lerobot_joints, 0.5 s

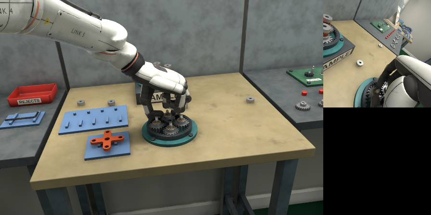R joints 18 20 95 -61 60 69, 640 -303 878, 3 -4 -100, 21 -98 5, 10, tips 24 44 155, 25 86 157, 9 64 89, -14 61 79, -31 59 72. Torso joints 363. Base. Camera -70 -291 1289, 88 1 -47, -2 -100 -6
{"j1.pos": 17.7, "j2.pos": 20.4, "j3.pos": 94.7, "j4.pos": -60.5, "j5.pos": 59.8, "j6.pos": 69.4, "grip.pos": 7, "thumb_x.pos": 24.1, "thumb_y.pos": 44.1, "thumb_z.pos": 154.8, "index_x.pos": 25.2, "index_y.pos": 86.3, "index_z.pos": 157.4, "middle_x.pos": 8.8, "middle_y.pos": 63.8, "middle_z.pos": 89.4, "ring_x.pos": -14.2, "ring_y.pos": 60.7, "ring_z.pos": 79.4, "little_x.pos": -31.0, "little_y.pos": 59.2, "little_z.pos": 72.5, "t1.pos": 363.0, "forward.pos": 0.0, "left.pos": 0.0, "turn_left.pos": 0.0}

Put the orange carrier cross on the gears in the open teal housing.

{"j1.pos": 17.7, "j2.pos": 20.4, "j3.pos": 94.7, "j4.pos": -60.6, "j5.pos": 59.8, "j6.pos": 69.5, "grip.pos": 19, "thumb_x.pos": 24.1, "thumb_y.pos": 34.6, "thumb_z.pos": 154.7, "index_x.pos": 23.4, "index_y.pos": 98.7, "index_z.pos": 156.4, "middle_x.pos": 8.8, "middle_y.pos": 62.3, "middle_z.pos": 102.9, "ring_x.pos": -14.0, "ring_y.pos": 58.1, "ring_z.pos": 90.1, "little_x.pos": -30.3, "little_y.pos": 56.4, "little_z.pos": 79.9, "t1.pos": 363.0, "forward.pos": 0.0, "left.pos": 0.0, "turn_left.pos": 0.0}
